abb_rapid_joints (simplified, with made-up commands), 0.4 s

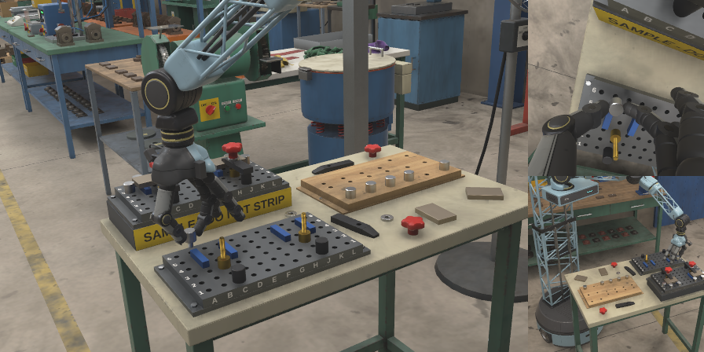R joints -52 88 -42 56 57 53 104, 767 461 75, 0 -1 -100, -10 -99 1, 20, tips 0 -22 175, 30 95 176, 0 21 177, -30 106 172. Torso joints 843. Camera -29 1169 570, 60 -72 -35, -78 -63 -6
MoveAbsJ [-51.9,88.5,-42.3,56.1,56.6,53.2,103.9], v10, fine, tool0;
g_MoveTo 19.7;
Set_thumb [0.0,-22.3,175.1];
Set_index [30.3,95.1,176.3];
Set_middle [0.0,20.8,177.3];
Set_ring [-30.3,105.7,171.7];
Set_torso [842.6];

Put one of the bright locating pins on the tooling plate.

MoveAbsJ [-51.8,88.4,-42.0,56.3,56.9,52.5,103.4], v10, fine, tool0;
g_MoveTo 5.2;
Set_thumb [0.0,-12.9,172.1];
Set_index [30.3,94.8,176.4];
Set_middle [0.0,7.0,172.4];
Set_ring [-30.3,105.4,171.9];
